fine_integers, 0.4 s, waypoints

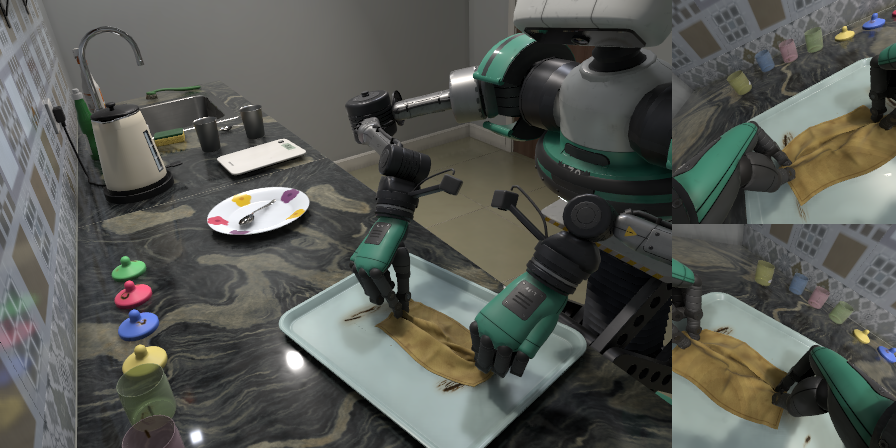R 479 4 19, -8 23 -97, 95 30 0, 0, tips 16 36 126, 17 49 125, 6 45 63, -10 43 56, -22 42 51. L 438 164 22, 3 -25 -97, -98 -22 2, 0, tips 16 -38 126, 16 -53 126, 6 -44 68, -10 -41 61, -21 -40 54. Camera 771 584 521, -30 -83 -47, -91 40 -13
47946,402,1930,-17309,-23693,-2132,0,1586,3618,12596,1690,4948,12491,635,4498,6268,-1026,4320,5600,-2214,4174,5078,43792,16359,2203,23119,-18414,2702,0,1554,-3817,12550,1639,-5254,12592,638,-4383,6758,-997,-4143,6051,-2128,-4034,5445

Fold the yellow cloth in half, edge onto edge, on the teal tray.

47969,6,4691,-17566,-22111,120,0,1585,4818,12296,1790,4348,12291,635,4398,6468,-1025,4220,5800,-2114,4074,5278,43641,16333,5106,22434,-17037,967,0,1577,-4739,12336,1734,-4587,12398,639,-4365,6701,-1006,-4144,6071,-2095,-4020,5415
